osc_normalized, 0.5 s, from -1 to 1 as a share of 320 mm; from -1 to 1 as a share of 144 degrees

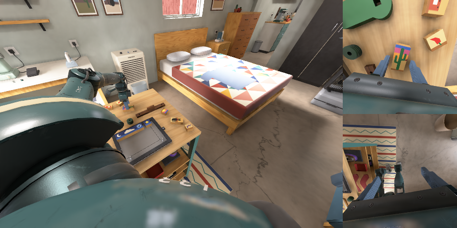R 356 -216 319, 0 0 -100, 0 -100 0, 110. L 382 696 44, 0 0 -100, 61 80 0, 54. Base. Head 39 44. Camera 93 52 565, 56 46 -69, 64 -77 0

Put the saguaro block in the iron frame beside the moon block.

[0.000, 0.000, 0.000, 0.000, 0.000, 0.000, -1.00, -0.001, -0.001, -0.053, 0.000, 0.000, 0.000, 0.02, 0.000, 0.000, 0.000, 0.000, 0.000]
